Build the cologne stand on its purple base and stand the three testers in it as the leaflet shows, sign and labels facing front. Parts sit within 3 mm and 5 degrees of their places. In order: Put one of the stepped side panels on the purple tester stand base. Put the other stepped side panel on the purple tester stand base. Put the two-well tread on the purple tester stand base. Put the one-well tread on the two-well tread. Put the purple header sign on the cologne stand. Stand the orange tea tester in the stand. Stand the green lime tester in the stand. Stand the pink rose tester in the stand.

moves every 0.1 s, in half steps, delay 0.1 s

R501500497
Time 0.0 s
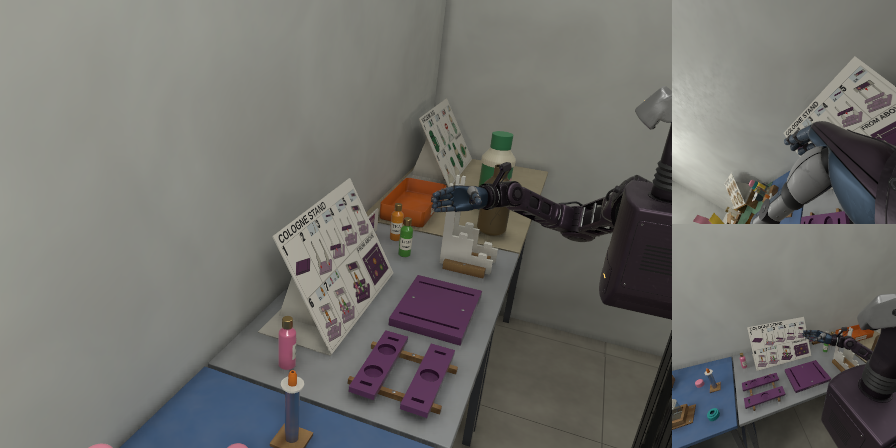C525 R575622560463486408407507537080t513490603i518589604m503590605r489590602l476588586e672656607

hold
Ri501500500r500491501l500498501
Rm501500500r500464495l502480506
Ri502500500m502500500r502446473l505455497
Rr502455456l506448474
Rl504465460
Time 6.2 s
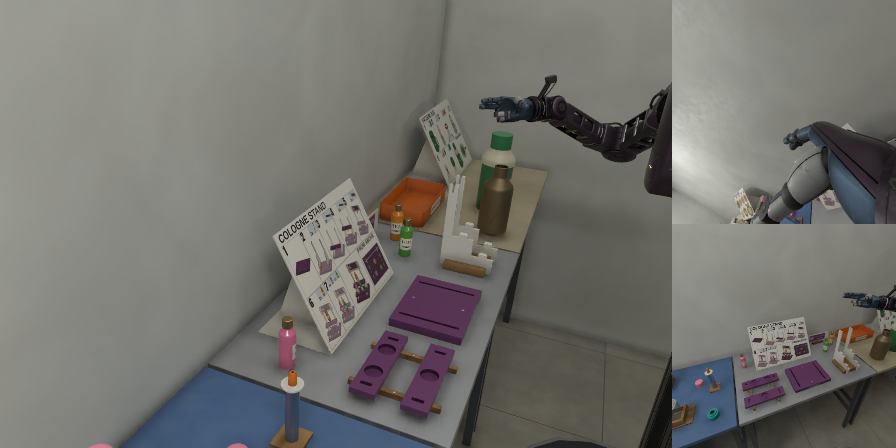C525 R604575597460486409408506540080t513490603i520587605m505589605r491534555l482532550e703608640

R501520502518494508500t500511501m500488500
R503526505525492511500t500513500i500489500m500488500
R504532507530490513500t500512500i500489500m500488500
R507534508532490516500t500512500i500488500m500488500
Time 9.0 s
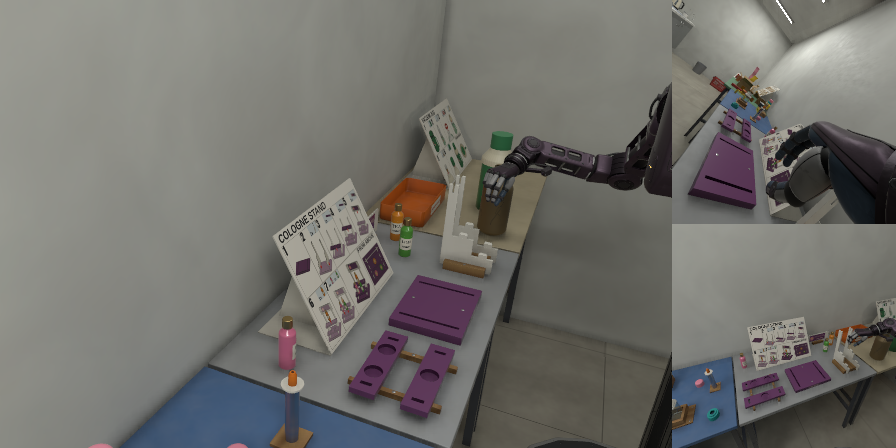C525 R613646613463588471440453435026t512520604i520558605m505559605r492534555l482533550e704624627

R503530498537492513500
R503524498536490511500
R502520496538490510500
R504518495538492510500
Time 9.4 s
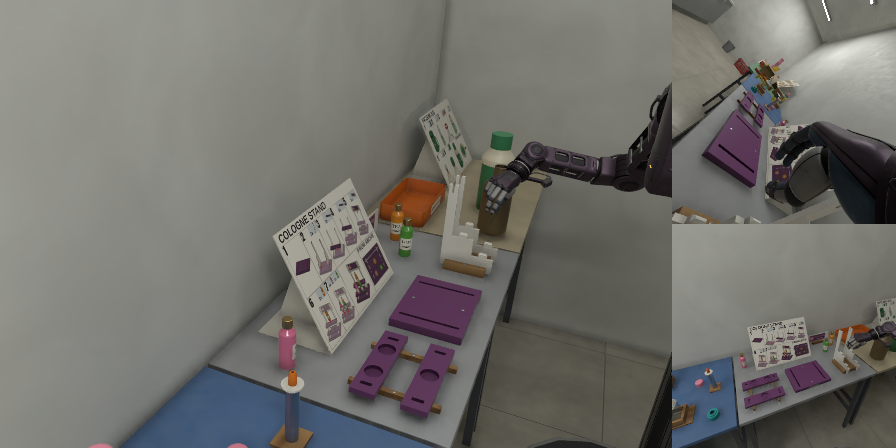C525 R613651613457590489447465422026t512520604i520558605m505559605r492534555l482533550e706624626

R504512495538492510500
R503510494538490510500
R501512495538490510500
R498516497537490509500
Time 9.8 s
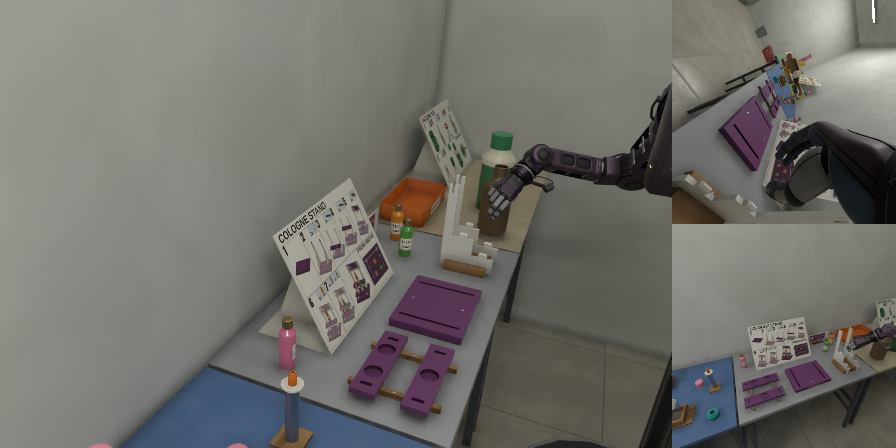C525 R614654613450586513455487412026t512520604i520558605m505559605r492534555l482533550e709623626

R488528502529494506500
R478540506521496504500
R474540508511498503500
R481530506
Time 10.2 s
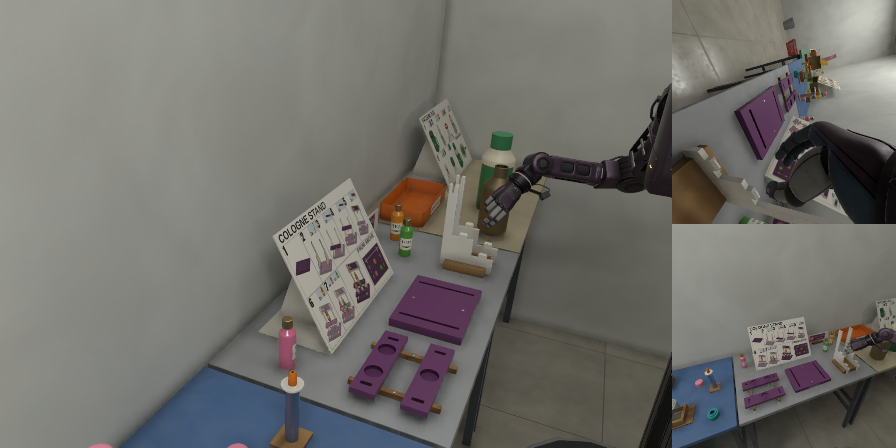C525 R610661615447581524459500409026t512520604i520558605m505559605r492534555l482533550e707625625

R488516502
R496506500
R499502498
hold
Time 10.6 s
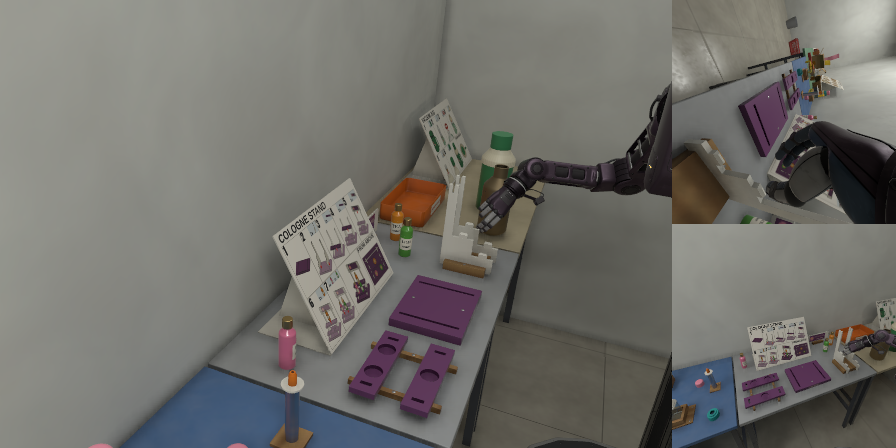C525 R608663616446581524459500409026t512520604i520558605m505559605r492534555l482533550e705626624

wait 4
R500498496
hold
hold
hold
R495508503t501503500i500499500m500499500
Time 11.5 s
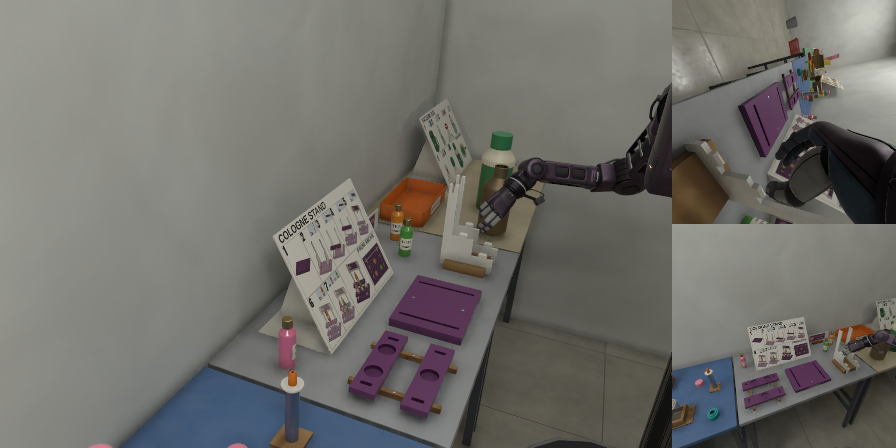C525 R608663615447581524459500409026t512520604i520558605m505559605r492534555l482533550e705626624

R489520509t501508499i499497500m500496499r500500498l500500499
R482528513t501503500i500499500m500499500r501500500l501500500
R477534516t500506499i500497500m500497499r500500499l500500499
R475536512t500501500i500499500m500499500r500500501l500500501
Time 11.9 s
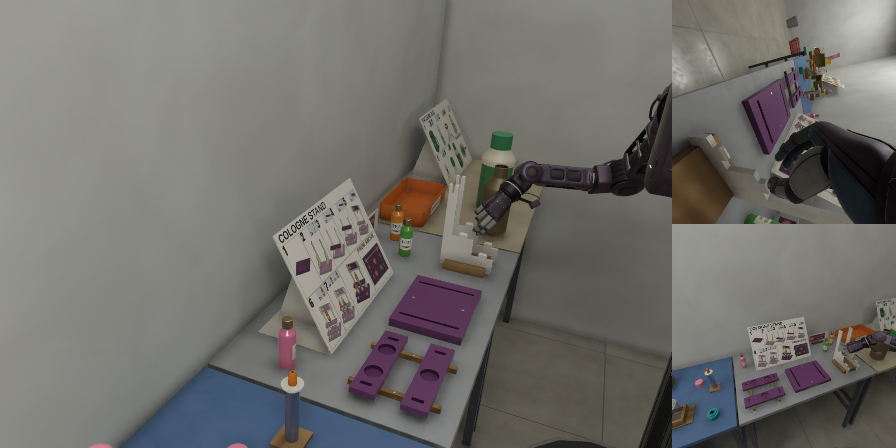C525 R605668618446581524459500409019t513525604i520556605m505556605r492534555l482533550e701627623

R475536509t500505499i500497500m500497500r500500499l500500499
R474536508t500502500i500496500m500496500r500500501l500500501
R475536509i500496500m500496500
R481528506t500501501i500496500m500496500
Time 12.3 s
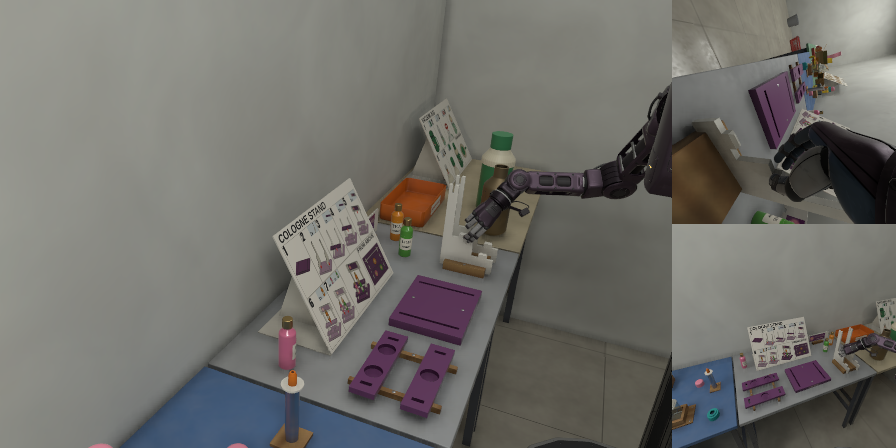C525 R600676620446581524459500409011t513528604i520552605m505552605r492534555l482533550e695628621

R487518505t500502501i500495500m500496501
R494510501m500496500
R497504499t500504500i500495500m500495500
R499502498t500502500i500495500m500495500
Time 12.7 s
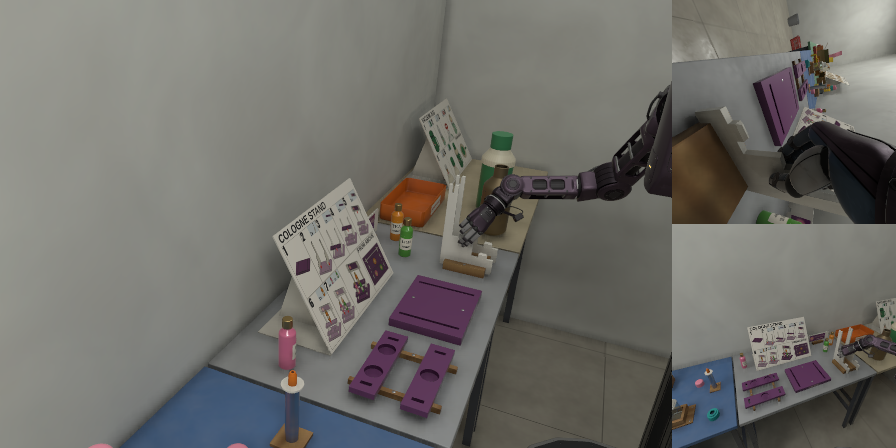C525 R598679621446581524459500409006t513529605i520548605m505549605r492534556l482533550e693629620

R497502499t500503499i500499500m500499500
Rt500508497i499498498m500498498r500500499l500500499
Rt501512496i499497498m500498498r500500497l501500498
Rt501510497m500497498
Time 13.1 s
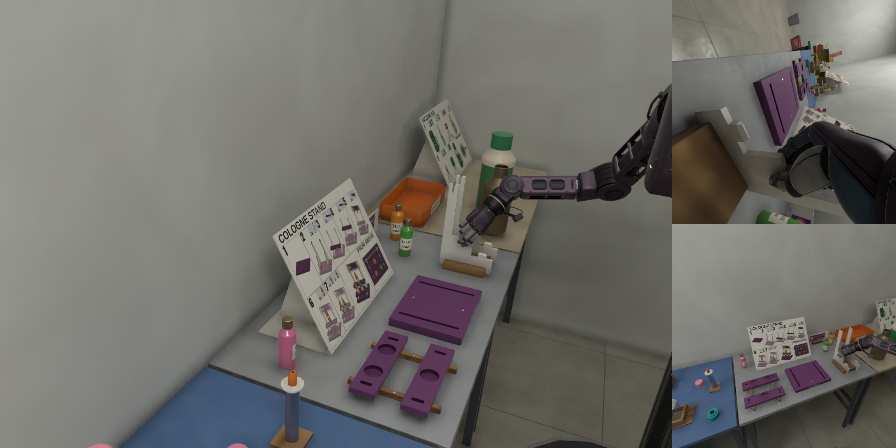C525 R598679621446581524459500409004t513530604i520547605m505547605r492534555l482533550e692629620

Ri499495499m500495498l501500498
Rr500500498l501500498
R501492497r500500498
R501478497
R499460498r500500498l500500498
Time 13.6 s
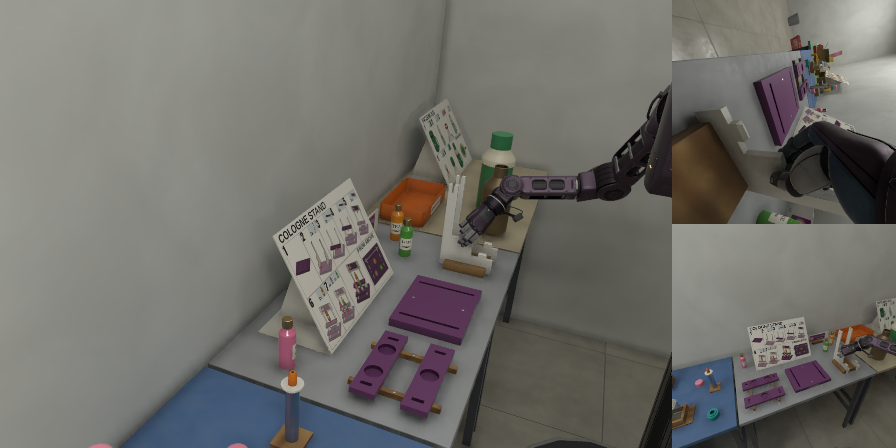C525 R598679621447581524459500409004t513531604i520547606m506547605r492534552l483533547e692629620

R499444498
R492444482
R477458456499498498500m499496498r500500498l500500498
R462474430
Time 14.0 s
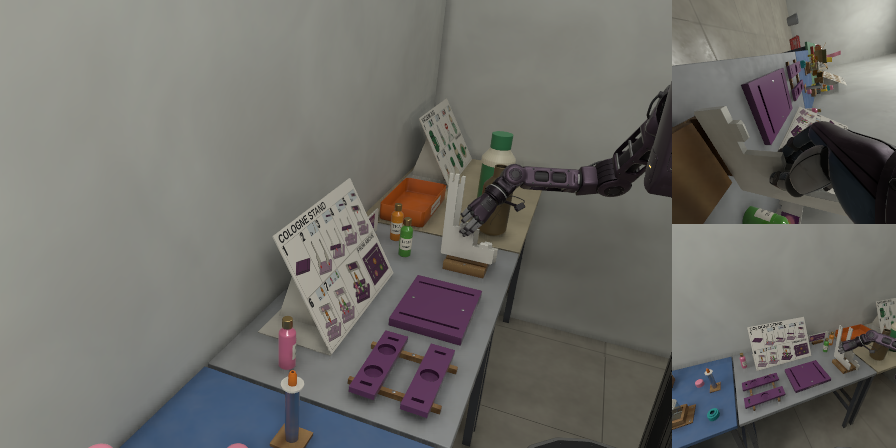C525 R598669620447581524459500409004t513531604i520547606m506547605r492534550l483533545e693627623

R452486412498498497500
R448490401498498497500
R448492401498498497500r499501499l500501499
R449494398498498497500e438516441
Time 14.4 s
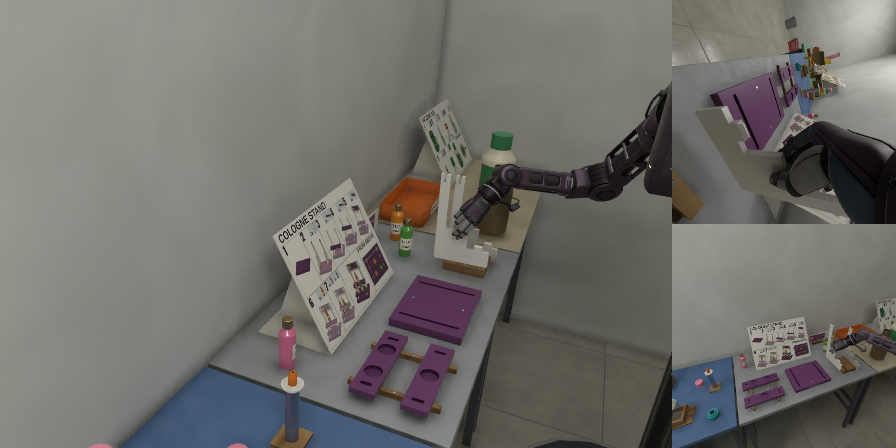C525 R588666604448582523460500408004t513531604i520547606m505547605r492534548l482533544e684629617

R448496396498498497500
R450496397498500497500
R451496394498500497500t501509497r500501499l500501500e438494452
R452498396e440490451
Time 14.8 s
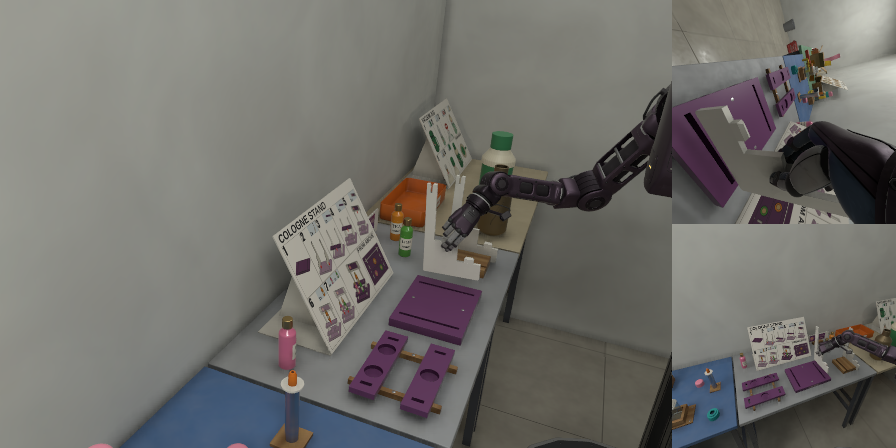C525 R578665584450584521461500408004t513531604i520547606m505547605r491534548l482534543e672632605

R453500398499500498500
R455500397496500498500
R457500393498500497500
R463502399498500497500e447476443
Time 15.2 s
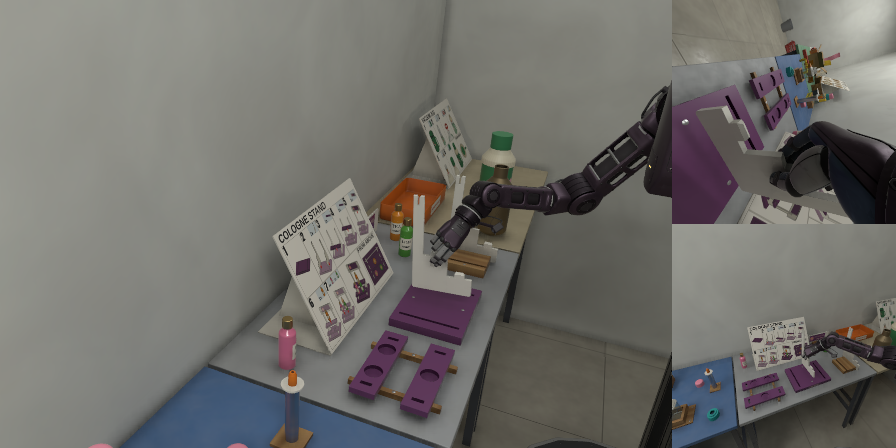C525 R568666564452586520461499408004t513531604i520547606m505547605r491535547l482535543e659629594

R470508411498500497500e450468462
R480516440e462472478
R491522473e481484490
R499522494e492494502
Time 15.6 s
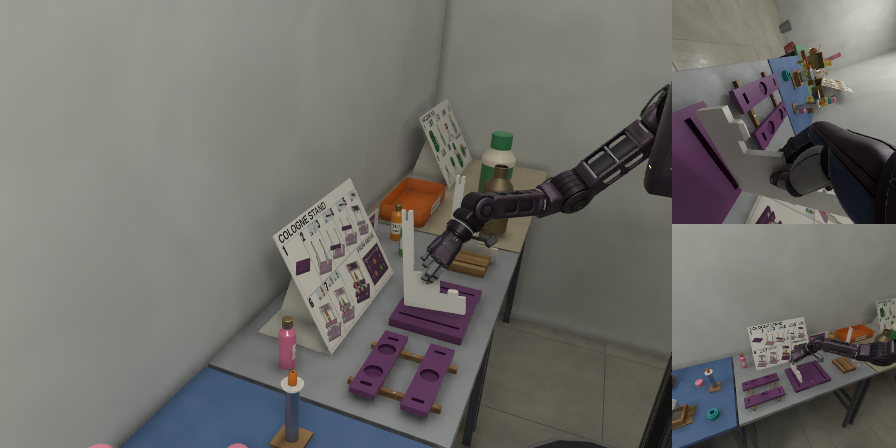C525 R561668546455587519460499408004t513531604i520547606m505547605r491535547l482535543e649624584

R503512501e497496506
R503504501e498496508
hold
hold
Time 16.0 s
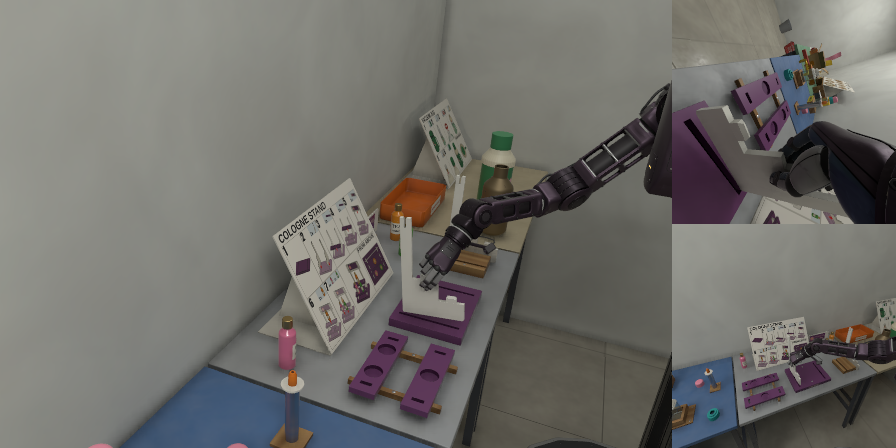C525 R560671545454587519460499408004t513531604i520547606m505547605r491535547l482535543e648622585

hold
R502500499
R503502501497500499500
R504504500496500498500e497494511
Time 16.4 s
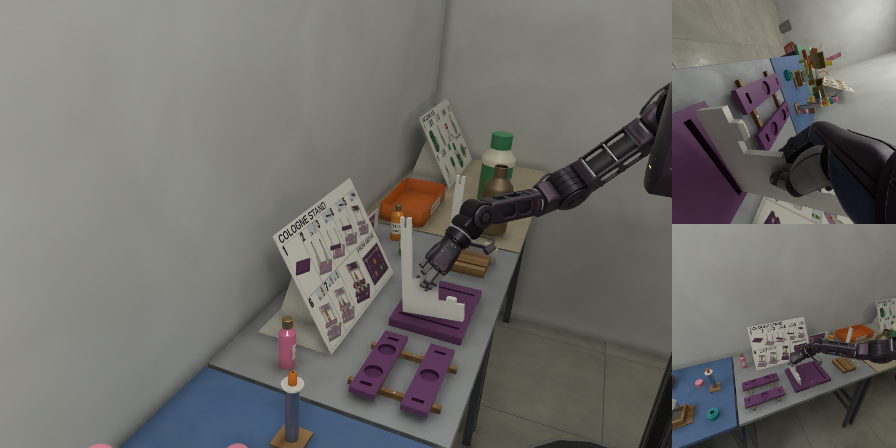C525 R560671545454587519461499408004t513531604i520547606m505547605r491535547l482535543e648622585

R504504500e495492515
R503504501499498498500e494492513
R503508501e495496507
R503508501e496496505
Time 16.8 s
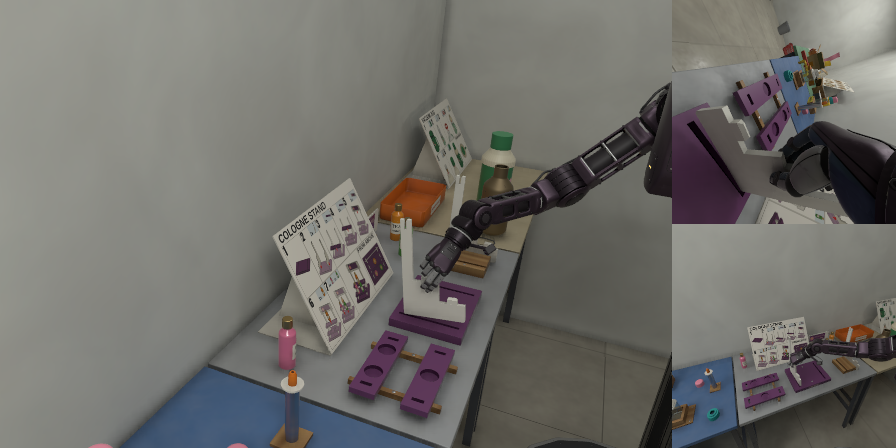C525 R561672546456588517461498408004t513531604i520547606m505547605r491535547l482535543e647621587

R504506502e497496506
R504504502e497494511
R503504505e497494511
R501506506e496494509
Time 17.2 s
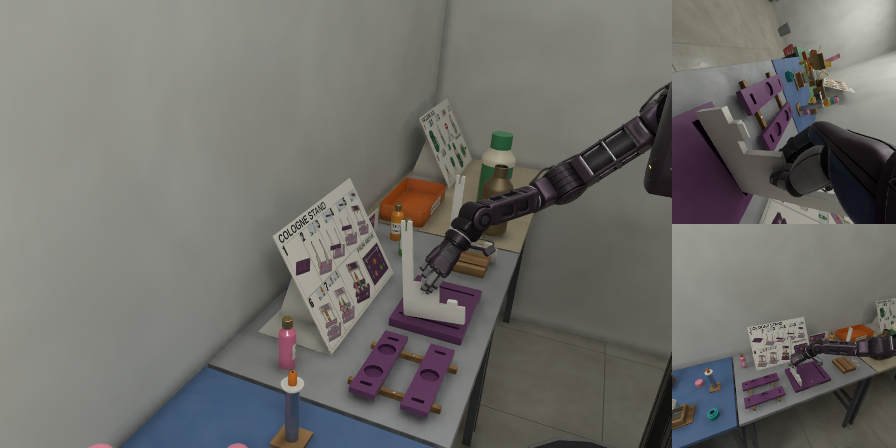C525 R561674546456588516461498408004t513531604i520547606m505547605r491535547l482535543e646620589

R498506504e493492504
R496506500501500502500e491492501
R494506497502500503500e491492496
R493506495503500505500e493494495
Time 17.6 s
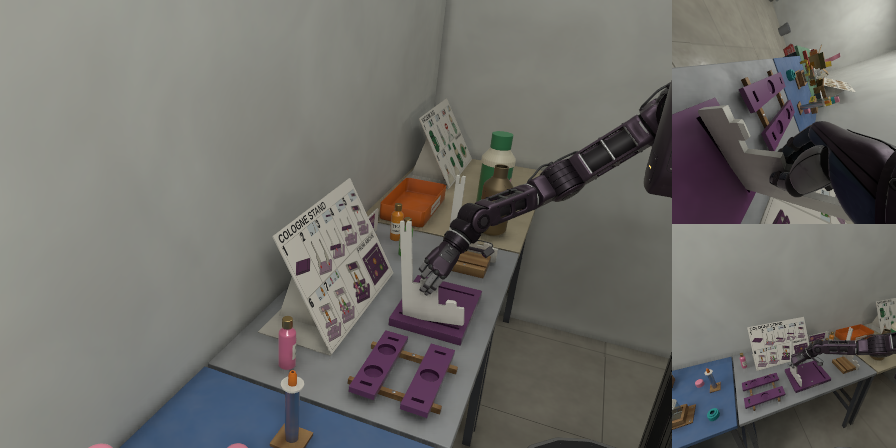C525 R561675547455588517461498408004t513531604i520547606m505547605r491535547l482535543e645619590

R494506497501500506500e494496494
R496508498502500508500e499498498
R501510497503500510500e503502501
R505510497506500510500e506508503
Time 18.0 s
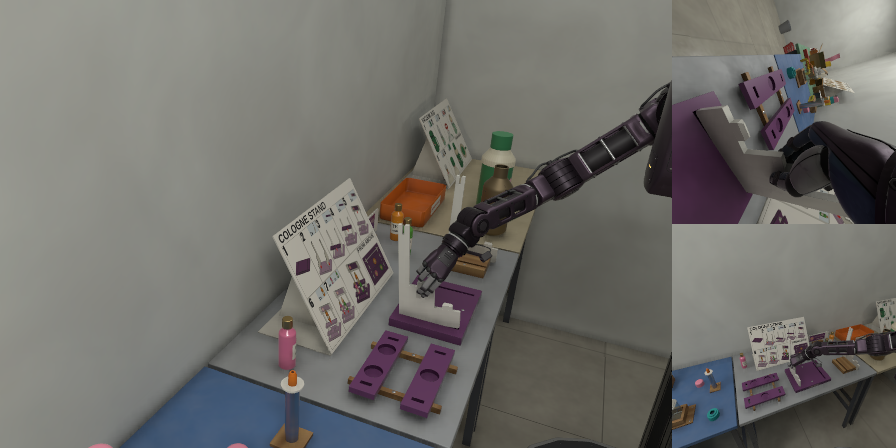C525 R559677547452586518461497408004t513531604i520547606m505547605r491535547l482535543e644618589

R510510497505500509500e511510503
R511510496504500507500e511510503
R509510495502500508500i499494497r500501500e510510501
hold
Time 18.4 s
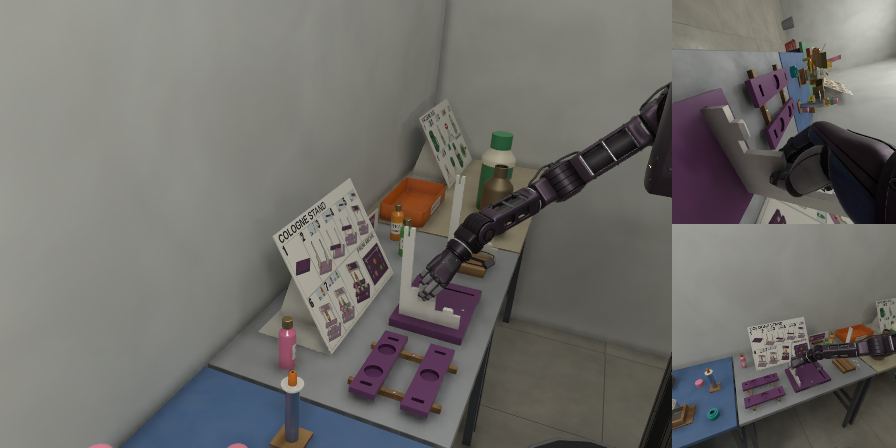C525 R560679547447582521462498408004t513531604i520547606m505547605r491535547l482535543e646619589

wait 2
Rt501506499i499497499m500497499
R502500499t500501500i500499500m500499500
Rt500498500i500502500m500502500
Rt500497500i500504500m500504500
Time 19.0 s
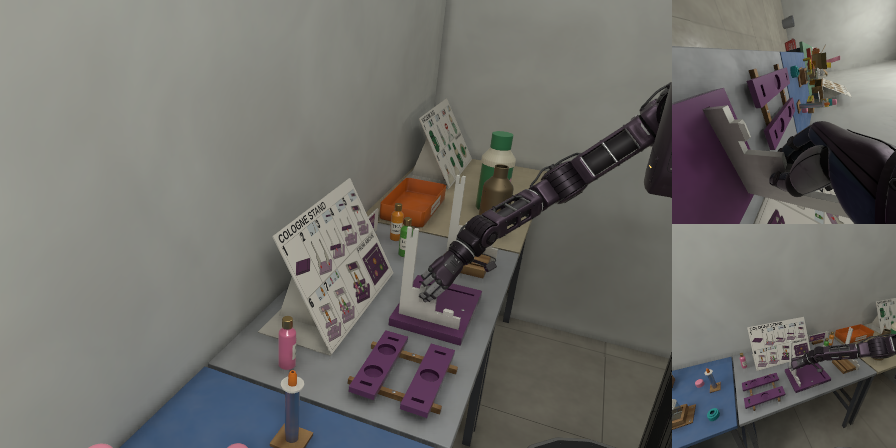C525 R561679546444581521462497408005t512530605i520548605m505548605r492536547l482535543e647620589

Rt500494500i500507500m500507500r500500501l500500501
Rt500488500i500512500m500512500r500498503
Rt500490500r500498505l500498504
Rt500494500r500499503l500499503
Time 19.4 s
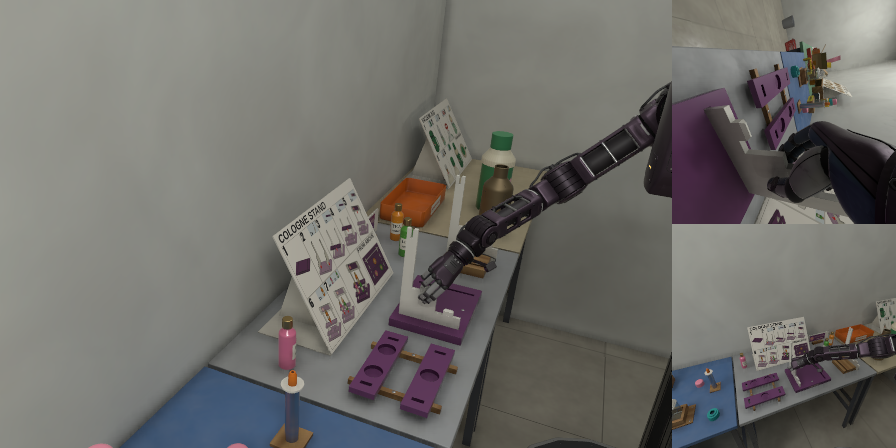C525 R561679546445581521462498408026t512520605i520558605m505558605r492534550l482534544e647620590

Rr500500502l501498503
Rr500500502l501499503
Rl501499503
R503492498l500500502
R510480494r500500502
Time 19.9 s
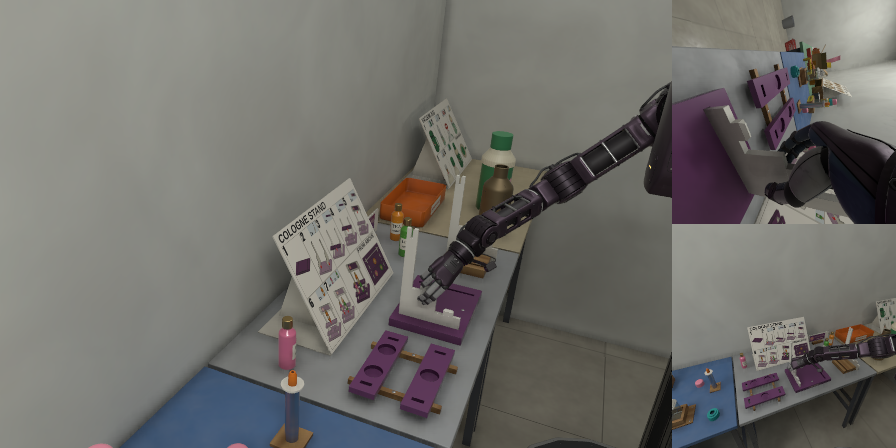C525 R561679546445581521462497408030t512518605i520561605m505561605r492534553l482532549e647620590

R518464492l500500501
R526448490r500500502
R534440499501504497500
R541442516503508494500
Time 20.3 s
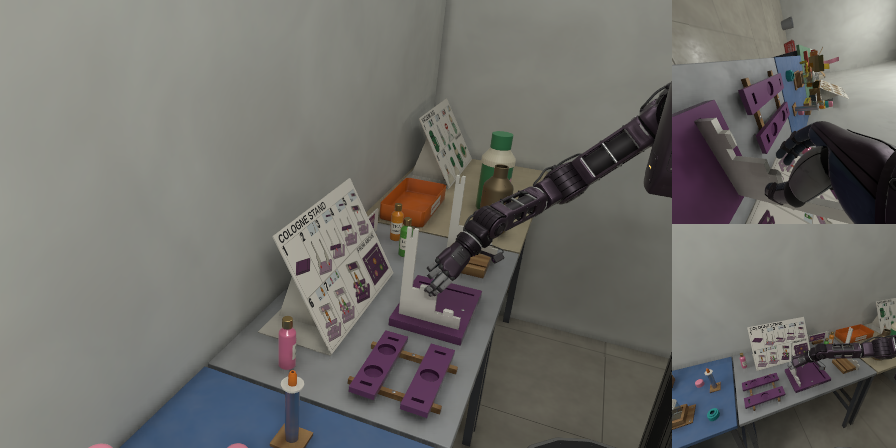C525 R565671545445581521461498408030t512518605i520561605m505561605r492534555l482532550e650622593

R544450541505516488500t500504499m500499500
R547462565505522481500t501509498i499497500m500497499r500500498l500501498
R544472585504524475500t500503499i499500500m500499500r500499500l500501500
R540474597502522471500t501505499i500498500m500498500r500500499l500500499
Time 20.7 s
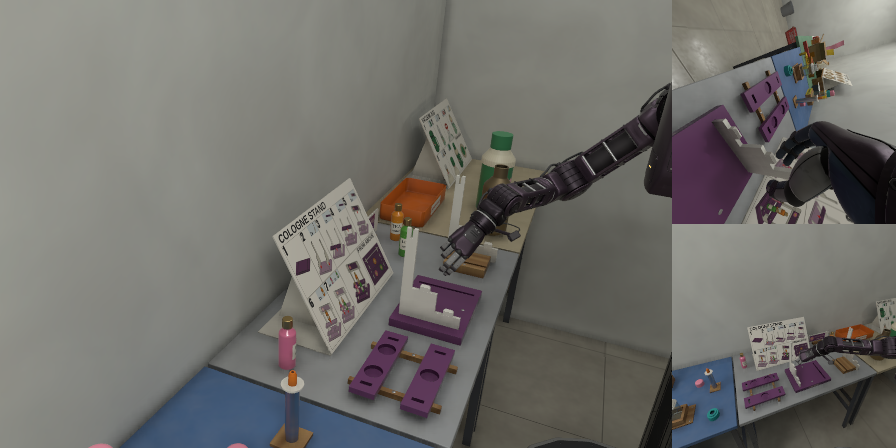C525 R574662555456585529451504413024t513523604i520560605m505559605r492534554l482533549e655623602

R534478603499516470500t500496501m500500501r500500501l500500501
R528482606494508469500
R526488610488500475500
R529496610488494486500
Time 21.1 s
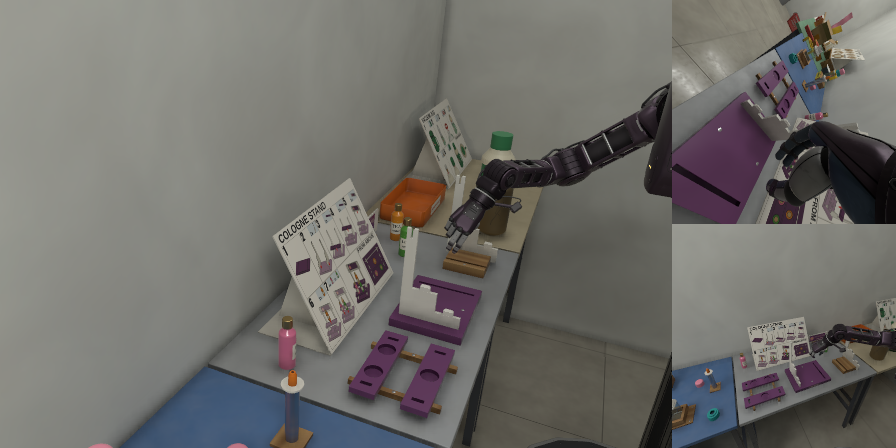C525 R583658579478593528446512417025t513521604i520558605m505559606r492534555l482533550e661617619

R535504609489490497500
R541508608490488503500
R545510603493488508500
R551512602495488512500
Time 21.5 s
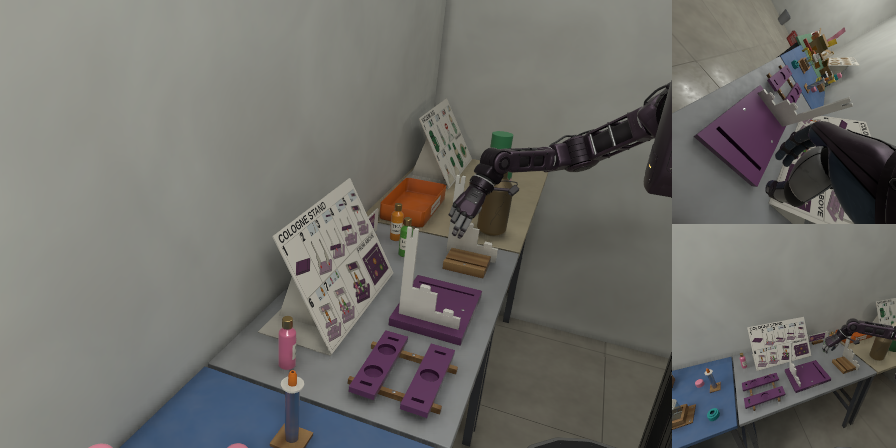C525 R591659601475595520452506412026t513520604i520558605m505559606r492534555l482533550e674612632

R556514597498490513500
R559516595501492513500
R563516593503494517500
R564516588505496518500
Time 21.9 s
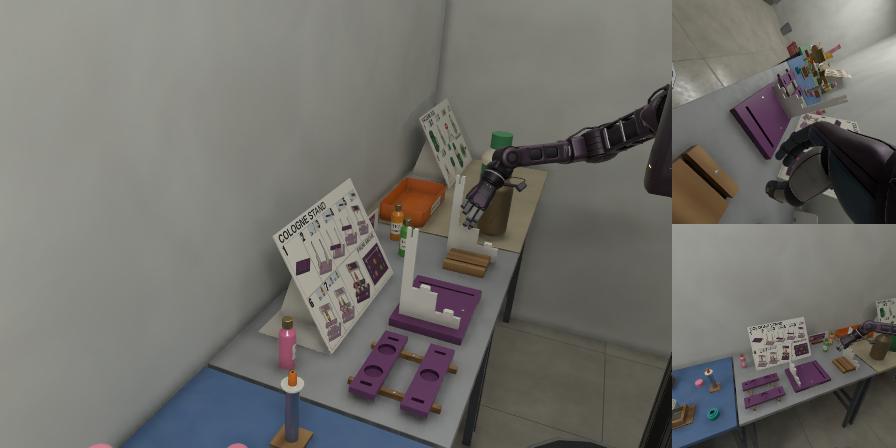C525 R602662621464591518457501410026t513520604i520558605m505559606r492534555l482533550e691608640

R560520581506496515500
R551524572505498513500
R529526555503498510500
R507528528
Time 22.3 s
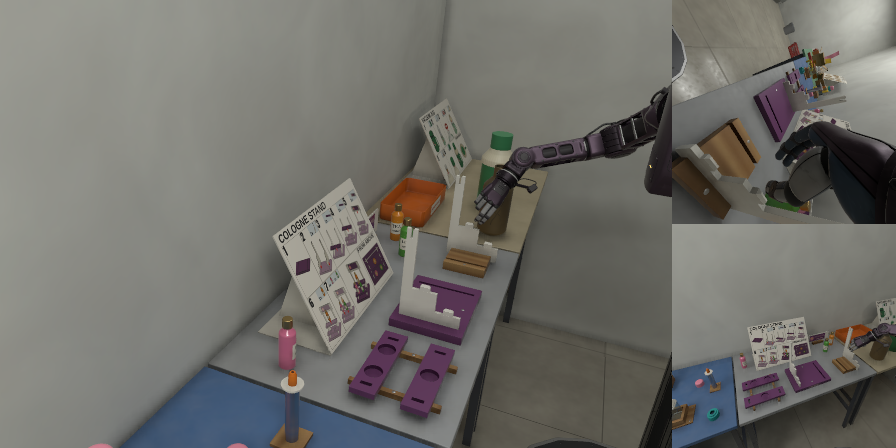C525 R613666636455587520459499409026t513520604i520558605m505559606r492534555l482533550e702607642

R493522508
R493512500
R497504499
hold
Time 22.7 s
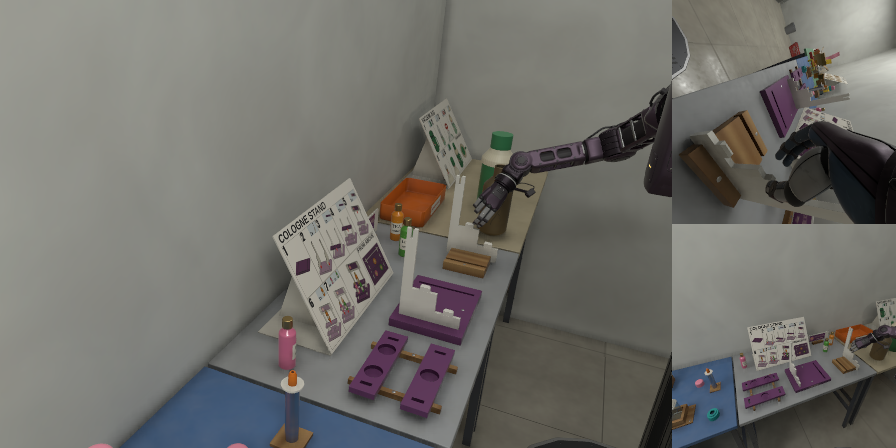C525 R611670637454587520459499409026t513520604i520558605m505559606r492534555l482533550e700608640

hold
hold
R493510500t500503500i500497500m500497500
R487520505503500501500t500505499i500499500m500497499
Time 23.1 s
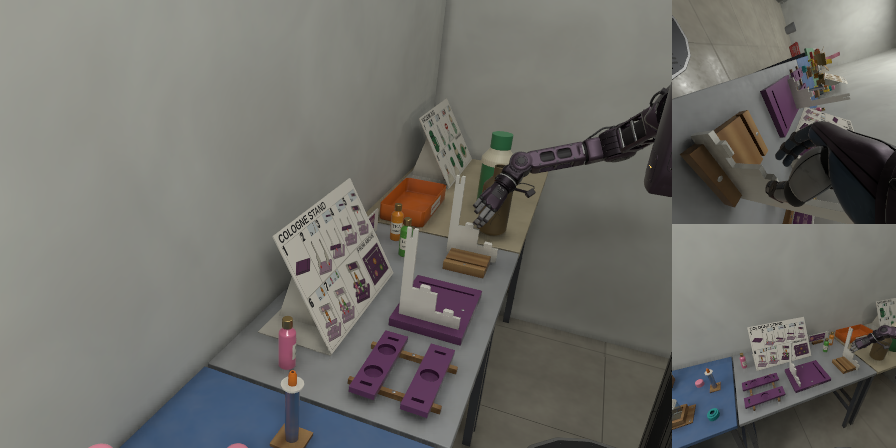C525 R612670637454587520459500409026t513520604i520558605m505559606r492534555l482533550e700609640

R479532507t500505500i500497500m500495500
R477536508t500504500i500496500m500495500
R482532505m500495500
R488522502t500503500i500496500m500495500
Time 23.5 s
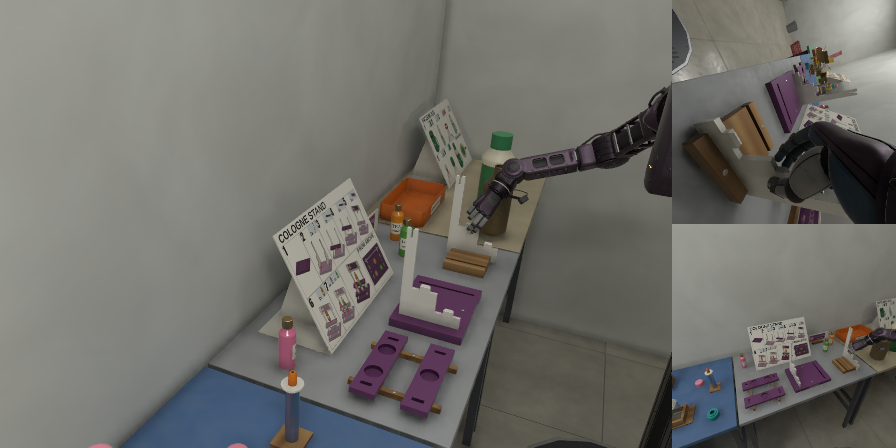C525 R608676639454586520459500409016t513525604i520554605m505553605r492534555l482533550e695612637

R494512501t500504500i500496500m500495500
R497506499i500496500m500495500
Rt500504500i500496500m500495500
R499502498t500504500i500496500m500495500
